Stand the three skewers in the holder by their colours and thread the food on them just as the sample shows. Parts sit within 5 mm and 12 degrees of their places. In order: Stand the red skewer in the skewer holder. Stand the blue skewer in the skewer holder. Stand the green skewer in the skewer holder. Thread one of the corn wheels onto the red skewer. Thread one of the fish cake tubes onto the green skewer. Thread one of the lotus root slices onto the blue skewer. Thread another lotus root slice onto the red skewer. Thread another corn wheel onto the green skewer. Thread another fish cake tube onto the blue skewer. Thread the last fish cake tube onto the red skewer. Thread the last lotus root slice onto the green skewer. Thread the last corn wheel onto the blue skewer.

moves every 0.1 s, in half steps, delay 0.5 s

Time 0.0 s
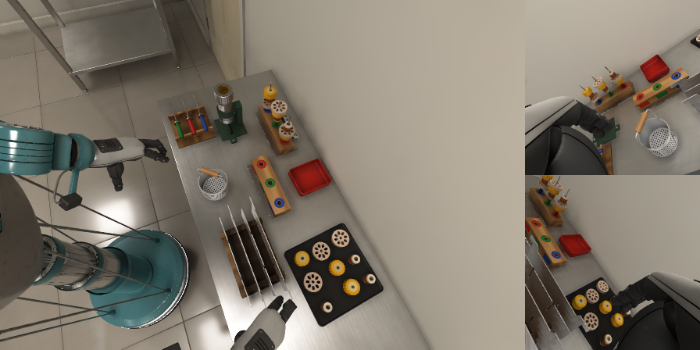C566 R504645234500600500576500565096t515488623i521606624m504606625e436585168 L437643312500600500424500434096t515512623i521394624m504394625e355619325

hold
Lm500502500
Li498500500m500519499
Li496500500m500544485
Li495500500m501555462
Lm502541456
Li498500500m502518469
Lm501504487
Lm500501493
Lm500500495
Rm500498500
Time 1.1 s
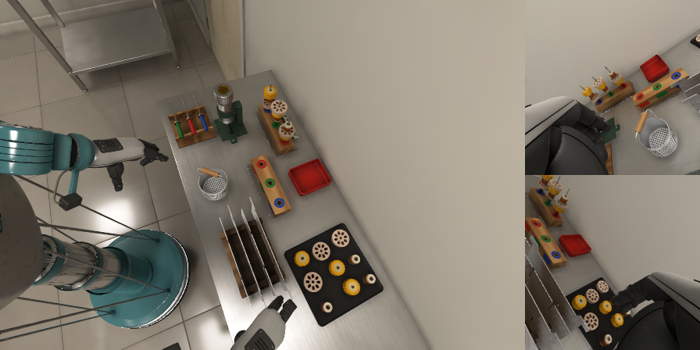C566 R504645234500600500576500565096t515488623i521606624m504606625e436585168 L437643312500600500424500434076t515512623i517395624m505447600e355619325

Ri498500500m500481499
Ri496500500m500456485
Ri495500500m501445462
Rm502459456
Ri498500500
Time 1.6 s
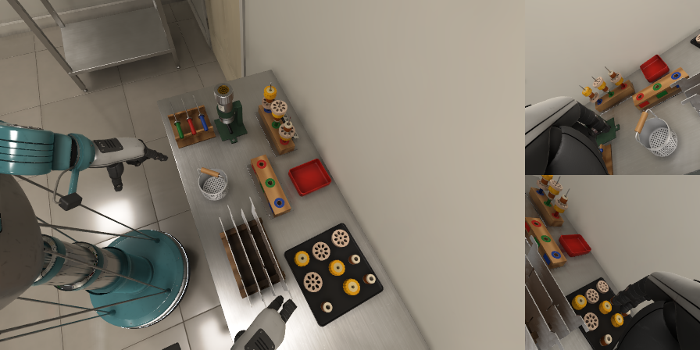C566 R504645234500600500576500565096t515488623i521606624m504606625e436585168 L437643312500600500424500434072t515512623i516395624m506456575e355619325

Rm501496487
Rm501499493
Ri499499500m500500495
R504494511502502501500t500506501i499494501 L495496511498500499500t500494501i500506501e497500516
R511484524502506501500t500511501i500489501 L489490530497502497500t500489501i500511501e490498544
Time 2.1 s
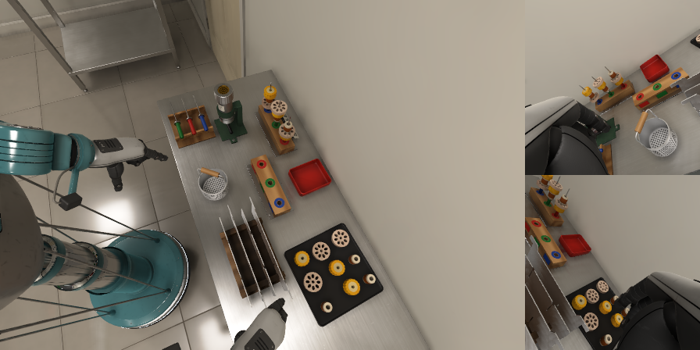C566 R504645234500600500576500566072t515488623i516604624m505546585e436585168 L437643312500600500424500434072t515512623i516395624m506456574e355619325

R521470548504510502500t500512501i500486501 L481484559493502495500t500488501i500512501e475498563
R530456572507514503500t500513500i500487500 L472476584490504493500t500487500i500512500e457498569
R536450583509518504500t500512500i500489500 L465472596488504493500t500488500i500513500e446498570
R537446586509520504500t500506500i500495500 L463470600489506491500t500487500i500513500
R537446586509518504500t500506500i500496500 L464470602489506491500t500487500i500513500
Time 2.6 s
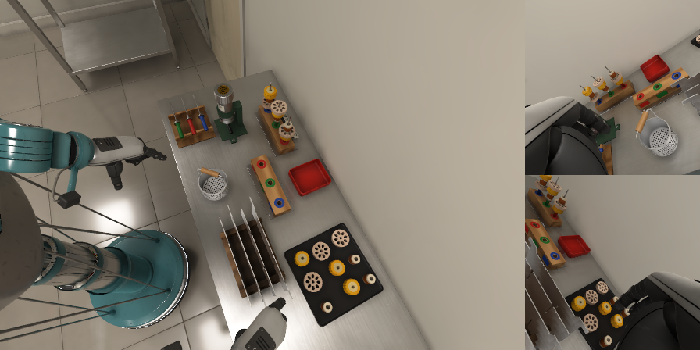C566 R504644236500600501576500565066t515491624i515601625m506544575e436586168 L436642313500600499424500435066t515509624i516399625m506456574e355619326

R539444587509518504500t500505500i500495500m500500499 L464468604488504493500t500488500i500512500
R538446588509518504500t500513499i501487499m500500497 L464470604488504493500t500490500i500512500
R538446588509520504500t500501500i500498500m501500500 L464470602489506491500t500491500i500504500
R538444588511520505500i500504500m500500501 L463470601489506491500t500497500i499504500
R538444588512518503500 L463470601488504493500t500494498i500509498m500500499
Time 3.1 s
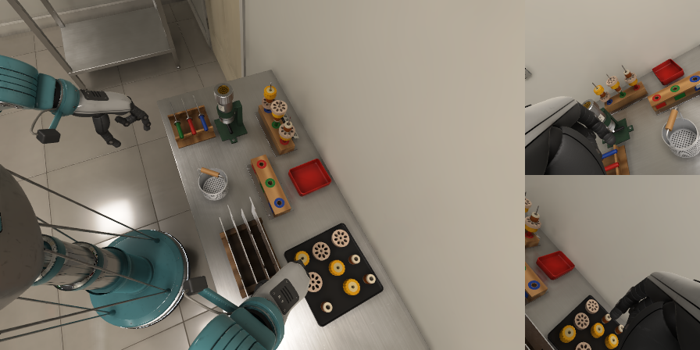C566 R513632255497600507585499553041t515508624i515584625m506544574e448589179 L429635335507599490422499438036t515489624i516419625m506456574e344618344

R538444588510518502500 L464470602488504493500t500499500i500502500m500501500
R538446588509518504500 L464470602489504491500t500494499i500505499m500500499
R537446586509518504500 L464470602489504491500t501485496i502513496m500500497
R534448582508518501500 L464470602489506491500t500499500i500501500m500500501
R529456569508516501500 L464470602489506491500t499504502i499494502
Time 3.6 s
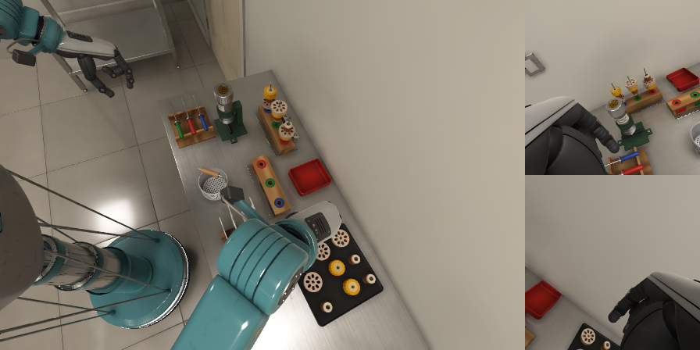C566 R523618278494598516593499537034t515513624i515580625m506544574e461593202 L419627362514597479419499442018t515476624i515431625m506456574e328613359

R522468551506512502500 L463470600488504493500m500500502
R513482530 L464470598488504493500t500504501i499495501
L465472596488504493500
R501500503501502498500 L471476583491504492500
L479482558493504495500
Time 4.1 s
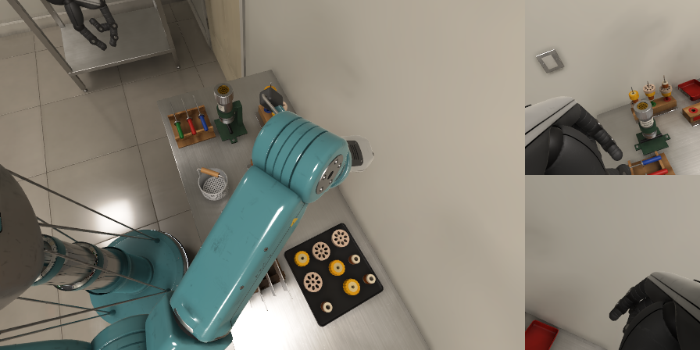C566 R533604301495597525598500522037t515511624i515582625m506544574e470589228 L410619389520593468416499446004t516467623i516440624m506457573e317603370

L488490534
R501500498 L496498514500500500500
L499500502
hold
hold
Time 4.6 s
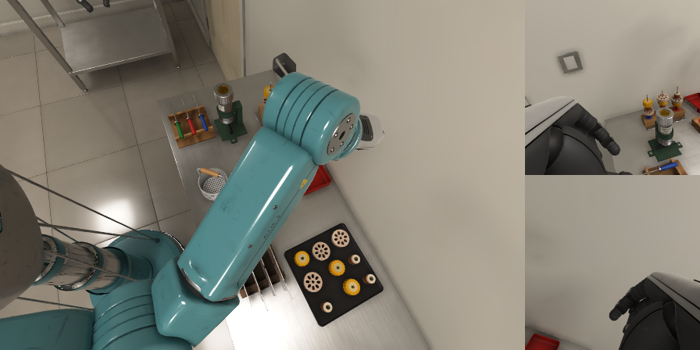C566 R535601306495596527599500517037t515511624i515582625m506544574e471585237 L402612413525587458414500449013t515473624i515433625m506457574e317594378

B501495496
B504483484
B508467471
B511456461
B511453458
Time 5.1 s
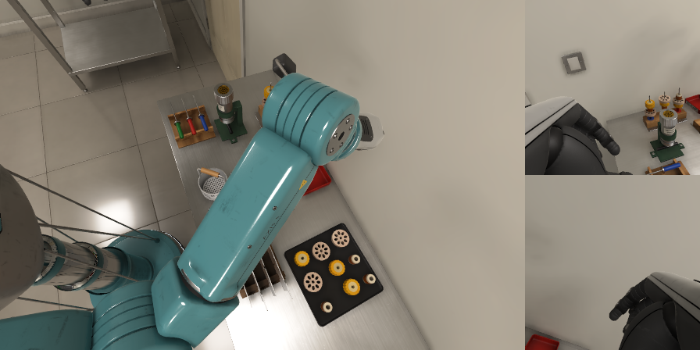C566 R535601306495596527599500517037t515511624i515582625m506544574e471585237 L401611416525587457414500450013t515473624i515433625m506457574e318592379

B510458463
B507470474
B503487488
hold
hold
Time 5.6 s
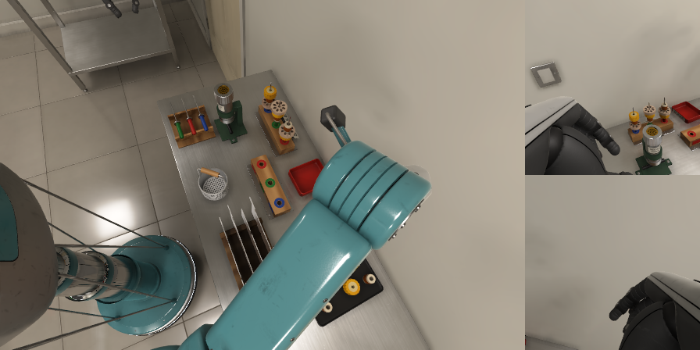C566 R550601281498596527600500507037t515511624i515582625m506544574e479585221 L427611402521587455409500458014t515473624i515433625m506457574e336592375

hold
hold
hold
hold
hold
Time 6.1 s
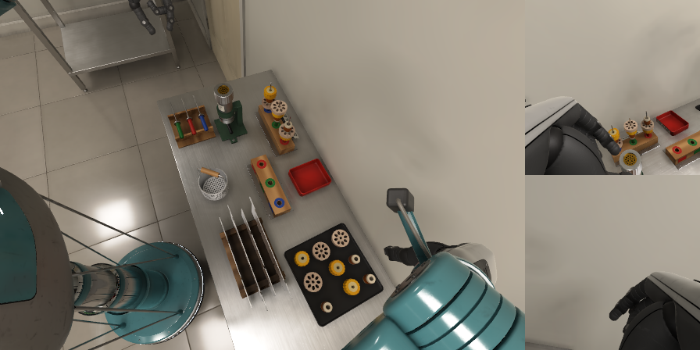C566 R559601262500596528600500501037t515511624i515582625m506544574e485585203 L444611391518587454407500464014t515473624i515433625m506457574e356592368

hold
R500504498 L500504500
R500514498e499516506 L500512498e500512500
R500524500e498530508 L500524500e500524502
R500534502e500540508 L500534500e500534502
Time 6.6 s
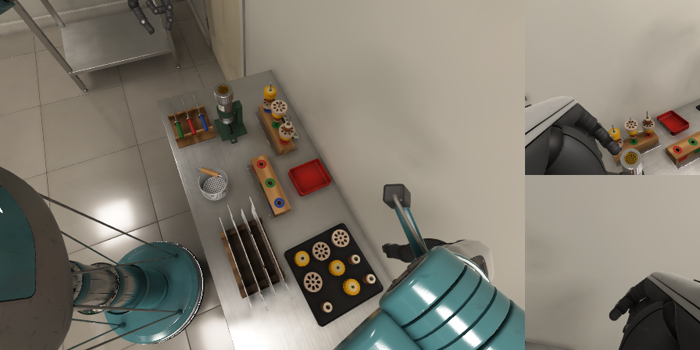C566 R559601263500596527600500501037t515511624i515582625m506544574e485585204 L444611392518587454407500464014t515473624i515433625m506457574e356592369

R501540502e499544506 L501540502e500538502
R500548500e497550505 L500548500e500544500
R500550500e497552505 L500550500e498544500
R500548500e499550504 L500548498e498544500
R500544500e501546504 L500544500e500542502
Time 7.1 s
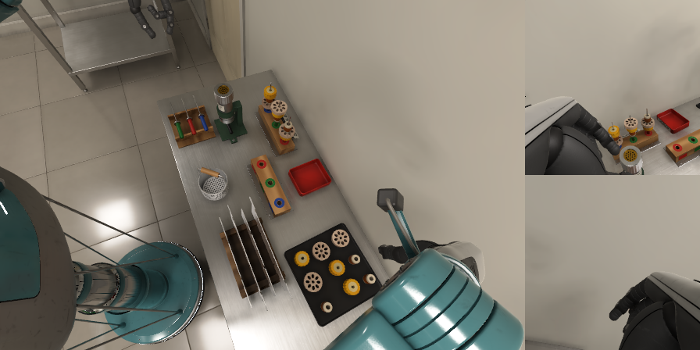C566 R559605262500596527600500501037t515511624i515582625m506544574e485588205 L444615391518587454407500464014t515473624i515433625m506457574e356595369

R500540500e501544502 L500540500e500540502
R500540500e501544502 L500538500e500540502
R500540500e501544502 L500538500e500540502
R500540500e503544505 L500540500e500540502
R500538500e503544505 L500540500e499540504
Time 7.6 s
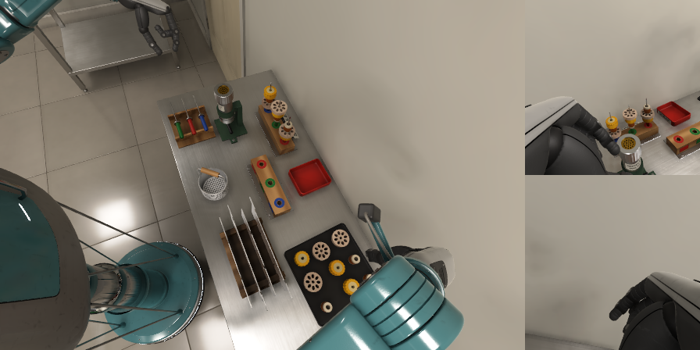C566 R559617263500596527600500501037t515511624i515582625m506544574e484601206 L444627391518587454407500464014t515473624i515433625m506457574e355606369

R500542500e503546503 L500542500e499542504
R500542500e503546503 L500542500e499544504
R500544500e503548503 L500544500e500544502
R500542500e503546505 L500542500e499542504
R500542500e503546505 L500542502e499542504
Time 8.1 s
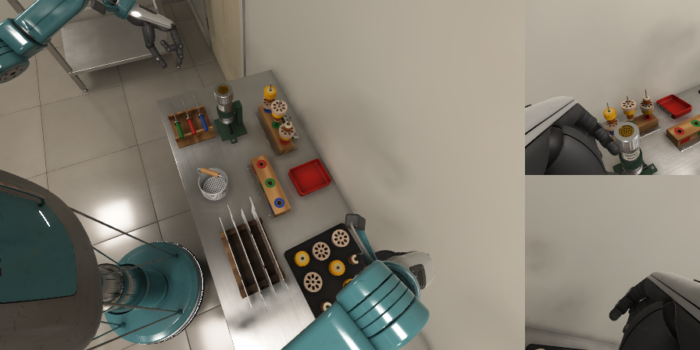C566 R559628263500596527600500501037t515511624i515582625m506544574e484613207 L444637392518587454407500464014t515473624i515433625m506457574e355617369

R500540500e503546503 L500540502e501542504
R500542500e503546503 L500540500e499542504
R500542500e503546503 L500540498e499540504
R500540500e503546503 L500540500e499540504
R500538500e505546503 L500540500e499540504
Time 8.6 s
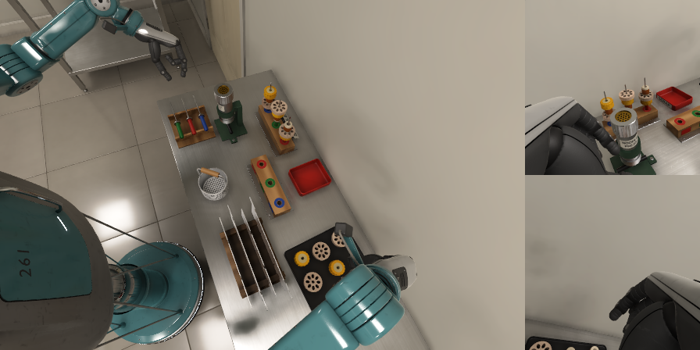C566 R559639263500596527600500501037t515511624i515582625m506544574e485625207 L444649391518587454407500464014t515473624i515433625m506457574e355628370

R500540500e505546503 L500540500e499542504
R500542500e505548505 L500540500e499542504
R500542500e505548505 L500542500e499540506
R500540500e505548505 L500540500e497540505
R500532500e507546506 L500534500e498538508
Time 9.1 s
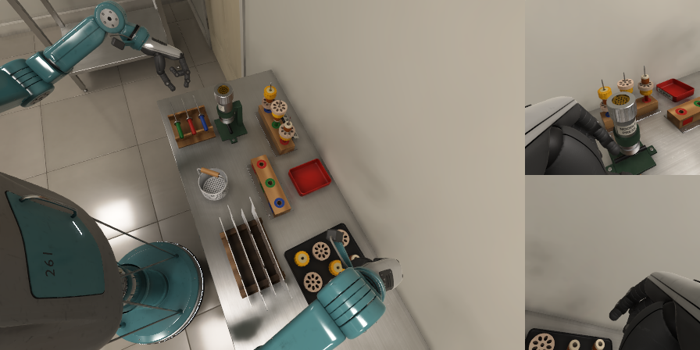C566 R559650262500596527600500501037t515511624i515582625m506544574e485638208 L444659392518587454407500464014t515473624i515433625m506457574e354639371

R500524500e509540506 L500524500e498534508
R500514500e505526505 L500514500e499520506
R500504500e501510504
L498500500
hold
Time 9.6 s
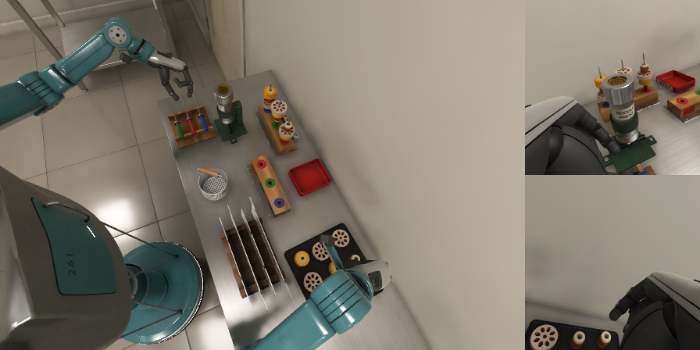C566 R559660263500596527600500501037t515511624i515582625m506544574e486650209 L444670392518587454407500464014t515473624i515433625m506457574e353650372

hold
hold
L500522498
L499544496
L497570495
